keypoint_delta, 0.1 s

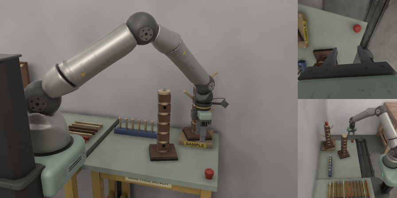R 219 496 990, -1 100 0, 6 0 -100, 57. Base. Camera 1391, 0 32 95, 100 -1 0

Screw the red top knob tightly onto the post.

R517544480501500499501500499 B500500500
